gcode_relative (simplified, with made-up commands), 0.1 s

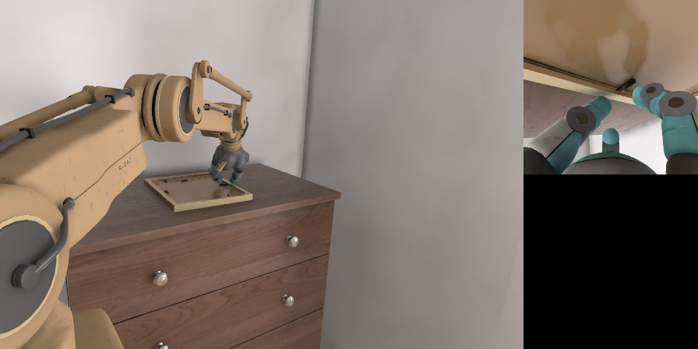R 645 637 42, 26 38 -89, -14 92 36, 42, tips 0 -11 120, 32 19 120, -40 23 120. Camera 72 -307 340, 57 78 -25, 81 -58 5

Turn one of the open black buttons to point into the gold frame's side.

G91 G1 X-1.8 Y-0.9 Z5.7 A-0.7 B1.3 C-1.5 S53.6
M100 (thumb) 0.0 2.6 -0.9
